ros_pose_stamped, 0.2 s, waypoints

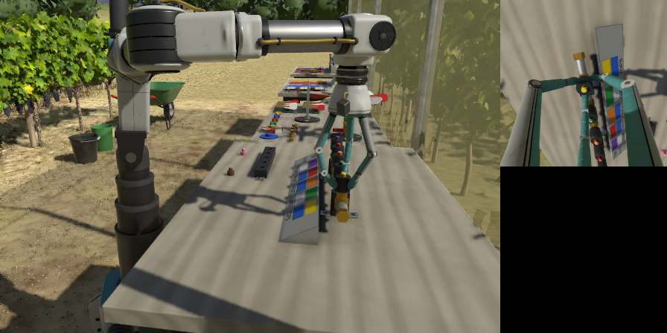R 463 -557 96, 0 0 -100, -44 90 0, 25, tips 0 -18 199, 18 7 199, -15 13 199. Base. Camera 103 -1269 387, 21 93 -31, 98 -22 0
pose: {position: {x: 0.4632, y: -0.5570, z: 0.0962}, orientation: {x: 0.224, y: -0.975, z: -0.001, w: 0.002}}
gripper: {position: 0.0251}
thumb: {thumb_x: 0.0000, thumb_y: -0.0181, thumb_z: 0.1986}
index: {index_x: 0.0181, index_y: 0.0069, index_z: 0.1990}
middle: {middle_x: -0.0149, middle_y: 0.0125, middle_z: 0.1989}
base: {forward: 0.0000, left: 0.0000, turn_left: 0.000}

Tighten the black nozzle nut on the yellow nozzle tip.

pose: {position: {x: 0.4627, y: -0.5568, z: 0.0969}, orientation: {x: 0.240, y: -0.971, z: -0.002, w: 0.002}}
gripper: {position: 0.0112}
thumb: {thumb_x: 0.0000, thumb_y: 0.0060, thumb_z: 0.1903}
index: {index_x: -0.0168, index_y: -0.0023, index_z: 0.1850}
middle: {middle_x: 0.0104, middle_y: -0.0124, middle_z: 0.1847}
base: {forward: -0.0001, left: 0.0002, turn_left: 0.000}
